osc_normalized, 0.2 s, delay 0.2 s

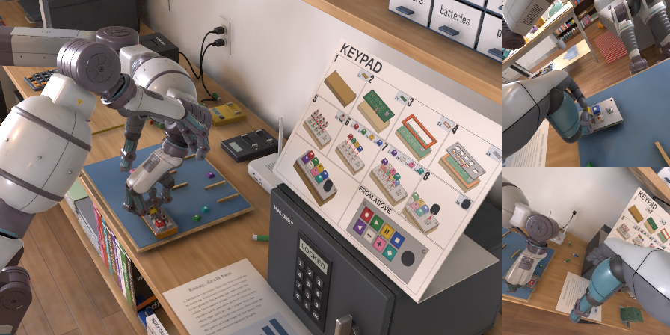R 498 -546 340, 0 0 -100, 100 0 0, 119, tips 21 -14 152, 30 130 154, 6 130 155. L 508 -369 68, 6 2 -100, 97 25 6, 2, tips 24 -41 133, 27 -72 136, 9 -55 81. Camera 243 -1536 1018, 34 75 -57, 92 -40 1

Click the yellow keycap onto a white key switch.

[-0.001, -0.001, 0.000, 0.000, 0.000, 0.000, -1.00, 0.000, 0.000, 0.000, 0.000, 0.000, 0.000, 0.000, 0.000, 0.000, -0.003, -0.006, -0.012, 0.026, -0.011, 0.013, 1.00, 0.000, 0.000, 0.000, 0.000, 0.000, 0.000, 0.000, 0.000, 0.000]
